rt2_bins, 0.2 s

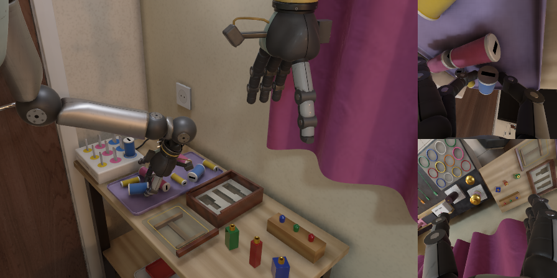R 529 -110 452, 0 0 -100, 0 100 0, 126, tips 0 -75 145, 23 74 147, 0 74 147, -23 74 147. L 346 351 27, -45 21 -86, -11 -98 -19, 29, tips 0 25 144, 23 -97 134, 0 -21 146, -23 -97 134. Base. Camera 283 -573 673, 24 85 -47, 96 -27 0

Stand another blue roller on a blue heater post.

0 128 128 128 128 128 128 0 128 128 128 128 128 128 128 128 128 128 128 128 128 128 132 129 126 128 227 128 128 128 128 130 129 128 128 128 128 131 130 128 128 128
